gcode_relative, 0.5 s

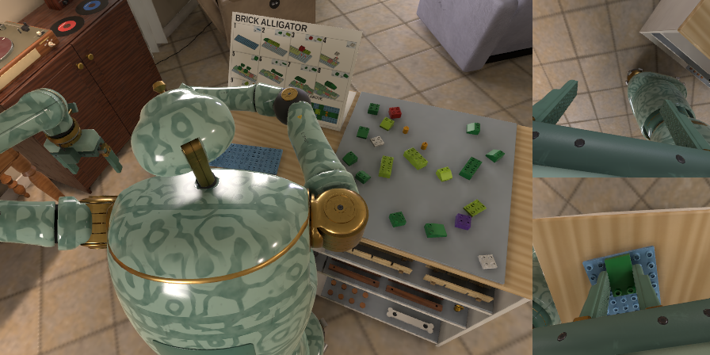R 527 127 29, 0 0 -100, 98 -19 0, 30. L 335 354 197, 0 0 -100, 0 -100 0, 110. Base. Camera -157 -181 857, 56 11 -82, 5 -99 -11

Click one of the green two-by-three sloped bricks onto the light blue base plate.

T1 G91 G1 X-0.1 Y-0.7 Z-10.9 A0.0 B0.0 C0.0 S0.1
